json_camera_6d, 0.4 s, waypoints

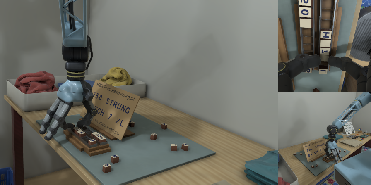R -225 124 1039, -7 96 26, -79 11 -61, 12, tips 0 -20 158, 30 109 170, 0 16 160, -30 105 171. Base. Camera 443, 8 -97 -25
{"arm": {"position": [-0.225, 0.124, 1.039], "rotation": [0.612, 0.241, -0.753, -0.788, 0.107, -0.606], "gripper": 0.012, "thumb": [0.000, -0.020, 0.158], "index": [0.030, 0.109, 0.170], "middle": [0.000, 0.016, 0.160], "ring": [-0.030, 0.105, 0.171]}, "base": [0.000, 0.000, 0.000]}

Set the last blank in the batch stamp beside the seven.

{"arm": {"position": [-0.212, 0.098, 1.048], "rotation": [0.506, 0.252, -0.825, -0.860, 0.072, -0.505], "gripper": 0.015, "thumb": [0.000, -0.021, 0.158], "index": [0.030, 0.115, 0.165], "middle": [0.000, 0.019, 0.160], "ring": [-0.030, 0.113, 0.166]}, "base": [0.000, 0.000, 0.000]}
